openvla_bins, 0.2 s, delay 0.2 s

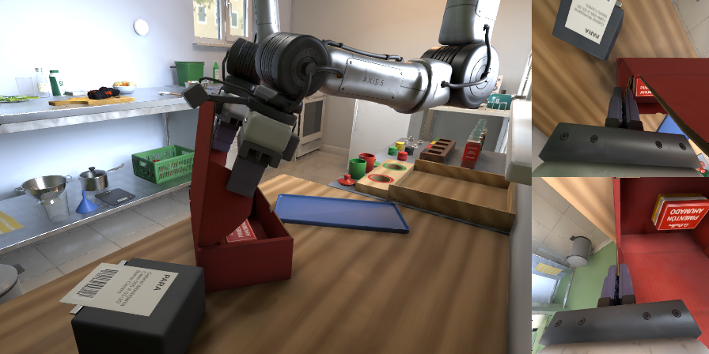R -95 -69 642, -37 91 20, 43 35 -83, 3. L -34 10 439, -38 88 27, -10 -33 94, 3. Camera 346, 3 -93 -36

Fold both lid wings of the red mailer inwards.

137 137 132 118 127 156 12 136 136 136 124 110 150 13
